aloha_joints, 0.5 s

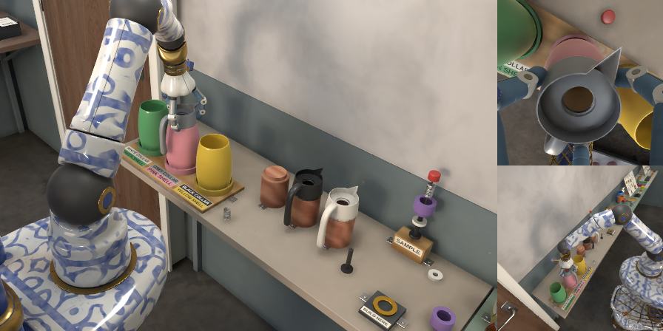R joints -17 38 16 87 -17 52 137, 553 242 172, 13 -1 -99, -14 -99 -1, 71, tips 0 -45 146, 36 21 146, -38 24 146. Torso joints 498. Base. Camera -305 -615 853, 67 48 -57, 61 -79 5
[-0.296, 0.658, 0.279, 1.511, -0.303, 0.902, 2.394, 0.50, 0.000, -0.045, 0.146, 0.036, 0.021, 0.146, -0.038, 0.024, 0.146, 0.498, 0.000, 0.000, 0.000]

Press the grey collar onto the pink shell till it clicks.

[-0.297, 0.659, 0.277, 1.515, -0.304, 0.898, 2.396, 0.56, 0.000, -0.051, 0.146, 0.042, 0.024, 0.146, -0.043, 0.027, 0.146, 0.498, 0.000, 0.000, 0.000]
